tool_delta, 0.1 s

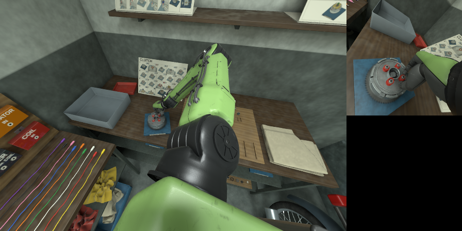R -100 640 509, 0 100 0, -77 0 64, 13, tips 15 28 124, 15 67 126, 7 44 73, -10 40 66. Base. Head -66 52. Camera 729, 0 79 61, 100 0 0

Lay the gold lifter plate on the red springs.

R500500499499498502501t500500500i500499500m500500501r500500500 B500500500
